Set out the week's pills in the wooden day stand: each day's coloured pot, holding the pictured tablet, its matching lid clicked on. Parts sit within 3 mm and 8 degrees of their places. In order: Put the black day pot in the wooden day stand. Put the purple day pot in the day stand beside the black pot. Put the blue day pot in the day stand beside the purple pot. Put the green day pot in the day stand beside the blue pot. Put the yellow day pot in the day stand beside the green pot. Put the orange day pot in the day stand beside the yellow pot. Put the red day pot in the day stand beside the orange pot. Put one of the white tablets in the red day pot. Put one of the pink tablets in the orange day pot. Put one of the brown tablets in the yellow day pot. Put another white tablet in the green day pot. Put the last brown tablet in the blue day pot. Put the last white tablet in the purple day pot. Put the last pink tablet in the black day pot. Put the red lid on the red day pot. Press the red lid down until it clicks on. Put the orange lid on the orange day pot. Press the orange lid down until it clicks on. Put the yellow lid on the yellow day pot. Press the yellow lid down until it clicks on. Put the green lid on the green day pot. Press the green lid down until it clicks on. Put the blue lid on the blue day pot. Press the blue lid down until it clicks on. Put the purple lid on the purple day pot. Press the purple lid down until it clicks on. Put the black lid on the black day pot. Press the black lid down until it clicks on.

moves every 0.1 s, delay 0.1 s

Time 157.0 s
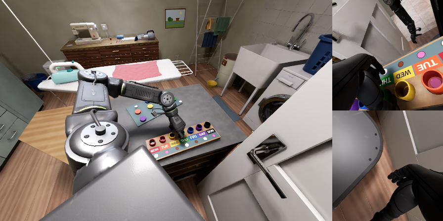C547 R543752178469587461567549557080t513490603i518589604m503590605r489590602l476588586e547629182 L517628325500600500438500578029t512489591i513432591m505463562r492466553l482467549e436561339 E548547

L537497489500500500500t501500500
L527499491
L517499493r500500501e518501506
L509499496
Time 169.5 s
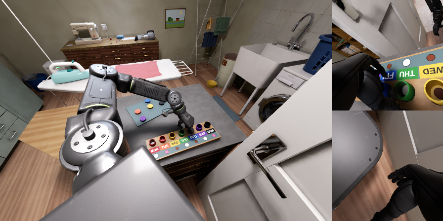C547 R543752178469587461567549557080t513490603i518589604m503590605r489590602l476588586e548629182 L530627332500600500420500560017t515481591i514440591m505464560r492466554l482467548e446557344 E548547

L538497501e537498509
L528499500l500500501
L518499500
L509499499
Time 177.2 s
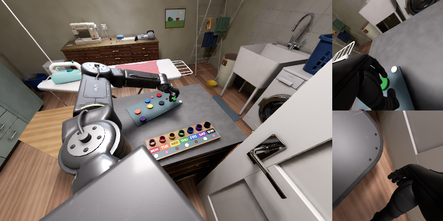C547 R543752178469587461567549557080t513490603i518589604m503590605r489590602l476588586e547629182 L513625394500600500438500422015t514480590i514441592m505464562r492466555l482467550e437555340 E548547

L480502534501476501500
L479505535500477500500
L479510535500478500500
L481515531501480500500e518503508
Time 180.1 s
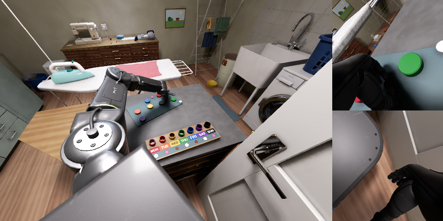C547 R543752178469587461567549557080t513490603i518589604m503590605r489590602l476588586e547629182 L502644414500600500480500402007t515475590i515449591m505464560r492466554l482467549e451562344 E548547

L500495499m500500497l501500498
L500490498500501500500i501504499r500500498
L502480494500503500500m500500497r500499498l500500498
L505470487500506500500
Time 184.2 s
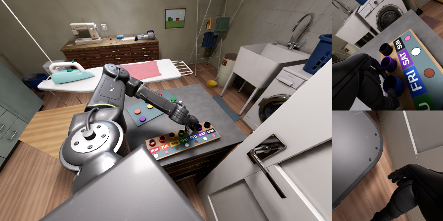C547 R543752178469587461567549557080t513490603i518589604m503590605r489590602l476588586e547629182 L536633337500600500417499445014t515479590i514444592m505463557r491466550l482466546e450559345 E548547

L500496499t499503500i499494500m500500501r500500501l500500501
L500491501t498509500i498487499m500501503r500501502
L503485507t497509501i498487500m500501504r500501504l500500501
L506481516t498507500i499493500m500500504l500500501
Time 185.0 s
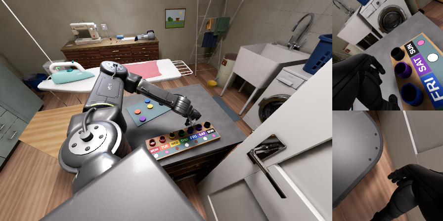C547 R543752178469587461567549557080t513490603i518589604m503590605r489590602l476588586e547629182 L540627348499600499417499445030t513490591i513432591m505463562r491467555l481466548e451555345 E548547

L509498525l501500501e509495502
L506499516
L503498508
Ll500501501
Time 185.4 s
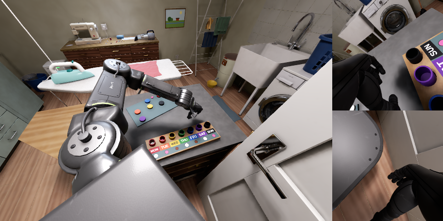C547 R543752178469587461566549557080t513490603i518589604m503590605r489590602l476588586e547629182 L543627356500600500417500445030t513490591i513432591m505463562r491467555l482466549e453554345 E548547

hold
hold
L499497498500502501500t500502500i500498501
L497494495499504502500t500507507i500492508
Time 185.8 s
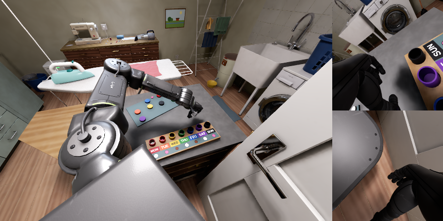C547 R543752178469587461566549557080t513490603i518589604m503590605r489590602l476588586e547629182 L543626357500600500416500445030t513490591i513431592m505463562r491467555l482467550e453554346 E548547

L492494490498507503500t500510511i500487513
L487496485498511503500t498514512i500487511
L483498481498515503500t499510507
L481498479499518503500t501505502i500497501
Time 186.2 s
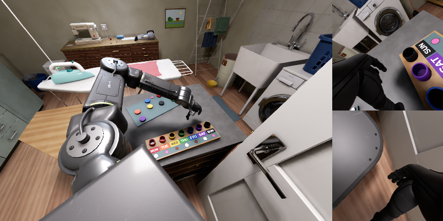C547 R543752178469587461566549557080t513490603i518589604m503590605r489590602l476588586e547629182 L539625353496600498410496456053t512505604i513415605m505463562r491467555l482467550e450553345 E548547

L481499477499520503500t501502500
L481499476499522503500
L481499476499522503500
L481500477499521503500
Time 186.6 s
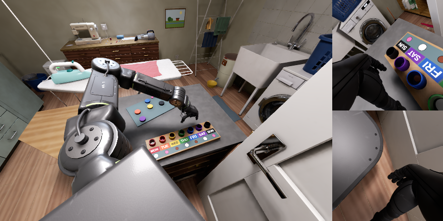C547 R543752178469587461567549557080t513490603i518589604m503590605r489590602l476588586e547629182 L532625345492600499402492480056t513507604i513414605m505463562r491467555l482467550e443552343 E548547

L481501478499518503500
L483503480499515504500
L487504484500511504500
L492506489500508503500
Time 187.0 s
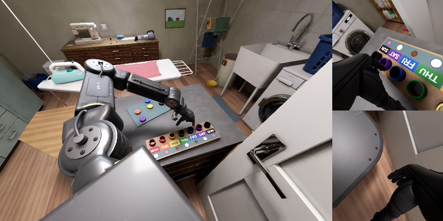C547 R543752178469587461567549557080t513490603i518589604m503590605r489590602l476588586e547629182 L527626338488599500401488499056t513507604i513414605m505463562r491467555l482467550e439553341 E548547

L496512494
L498518497500502501500
L499520498
L499518499
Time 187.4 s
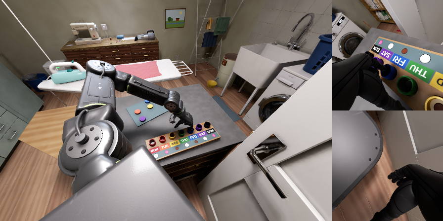C547 R543752178469587461567549557080t513490603i518589604m503590605r489590602l476588586e547629182 L525631337486599501401486503056t513507604i513414605m505463562r491467555l482467550e441554342 E548547

L499513499
L499509499
L499505499
L498502499
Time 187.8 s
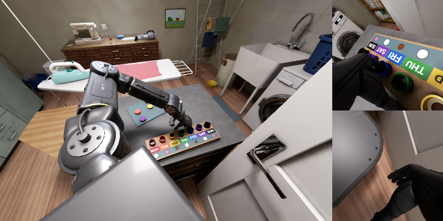C547 R543752178469587461567549557080t513490603i518589604m503590605r489590602l476588586e547629182 L525635337486599501401486503056t513507604i513414605m505463562r491467555l482467550e442555342 E548547

L497500500
L497500500i500501500
L498497500
L499493499
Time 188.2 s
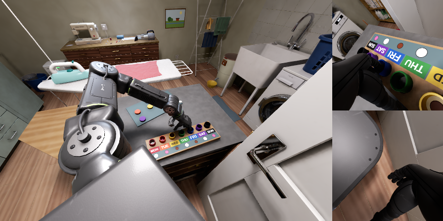C547 R543752178469587461567549557080t513490603i518589604m503590605r489590602l476588586e547629182 L524635337487599501401487503056t513507604i512414605m505463562r491467555l482467550e441555342 E548547

L499487499
L500482499
L500478499
L501477500
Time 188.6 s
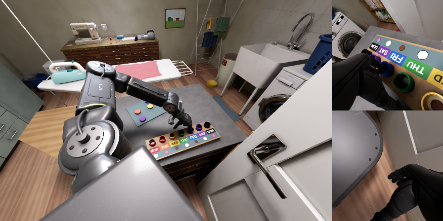C547 R543752178469587461567549557080t513490603i518589604m503590605r489590602l476588586e547629182 L524630337486599501401486503056t513507604i512415605m505463562r491467555l482467550e439554341 E548547

L503483502500499499500
L507490506500497497500
L516495514500493495500
L525497522500489494500
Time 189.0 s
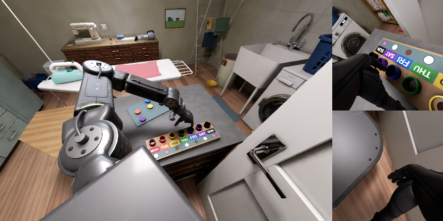C547 R543752178469587461567549557080t513490603i518589604m503590605r489590602l476588586e547629182 L527625339489599500401489499056t513507604i512415605m505463562r491467555l482467550e439553341 E548547

L533498529500485494500
L537498533501481494500
L537499533501482494500
L534499529502484494500
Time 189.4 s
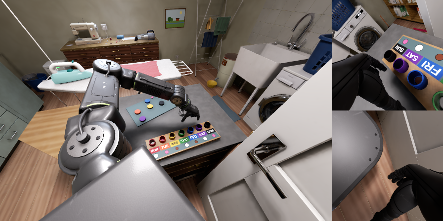C547 R543752178469587461566549557080t513490603i518589604m503590605r489590602l476588586e547629182 L539625350496600499402496480056t513507604i512415605m505463562r491467555l482467550e448554344 E548547

L525499522502488496500e523500506
L517499515
L509499508501496499500
hold
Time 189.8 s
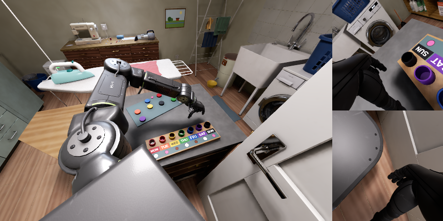C547 R543752178469587461567549557080t513490603i518589604m503590605r489590602l476588586e547629182 L546625357499600500405499469056t513507604i512415605m505463562r491467555l482467550e455554346 E548547

hold
L500499499
hold
hold
L498499503t500495500i500506498
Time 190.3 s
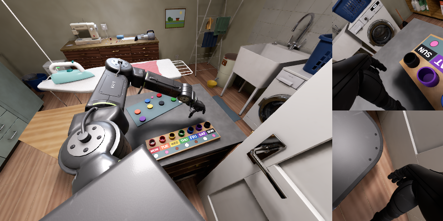C547 R543752178469587461567549557080t513490603i518589604m503590605r489590602l476588586e547629182 L547625357500600500405500468055t513507604i512415605m505463562r491467555l482467550e455554346 E548547

L496499508500498500500t500491496i500513490
L492499516500496500500t500488490i500514487
L489499525500493500500t500489487i501510489
L485499536500489500500t500490489i501509495
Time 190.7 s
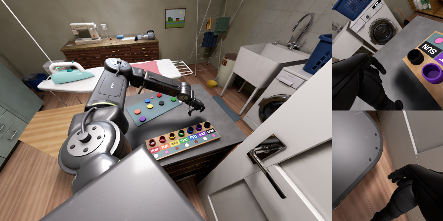C547 R543752178469587461567549557080t513490603i518589604m503590605r489590602l476588586e547629182 L544625364500600500407499463032t513492594i513432592m505463562r491467555l482467550e453554346 E548547

L482499544501485500500t500490494i500503498
L479499549501482500500t500494498i500504500
L478500552501480500500t500495499i500503500e498499499
Re503500499 L477500553500479500500e501499500
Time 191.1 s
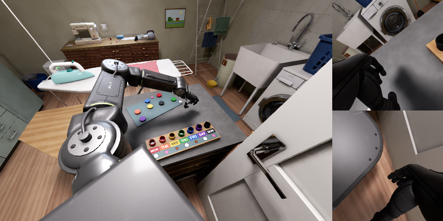C547 R543752178469587461567549557080t513490603i518589604m503590605r489590602l476588586e547629182 L538625379500600500415500447022t513485591i513437592m505463562r491467555l482467550e451554345 E548547

L478502553501479500500e505500501
L479506551501479500500t500501500i500502499l501500500e509503502
L480511548501481500500i500501500
L483517540501485500500t500502500i500501500
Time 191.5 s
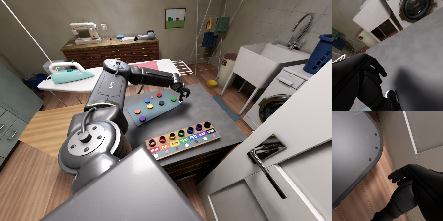C547 R543752178469587461567549557080t513490603i518589604m503590605r489590602l476588586e547629182 L530627397500600499431500428020t513484590i514439591m505463562r491467555l482467550e454555346 E548547

L487520529501488500500t500498500i500503500m500500498r500499498l500500499
L492518517501492500500t501500500i500501500m500501500r500499500l500500501
L496514508t500497500i500502499m500501499r500500499l500500499
L499508503501498500500t501499500i500498500m500500501r500500501l500500501
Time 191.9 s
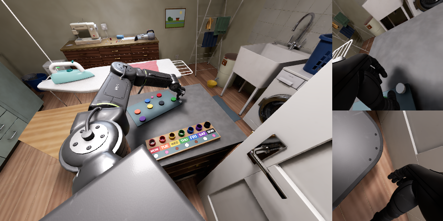C547 R543752178469587461567549557080t513490603i518589604m503590605r489590602l476588586e547629181 L527634405500600500440500420018t513483590i514441591m505464561r491466555l482467549e458558346 E548547

Lm500500501
L500500499
hold
hold
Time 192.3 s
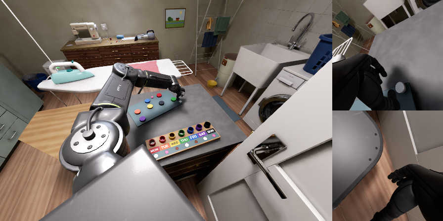C547 R543752178469587461567549557080t513490603i518589604m503590605r489590602l476588586e547629181 L527635406500600500440500420018t514482590i514439591m505464562r491466555l482467550e458559346 E548547

hold
L501505497
L502511496
L502517496
L501519497
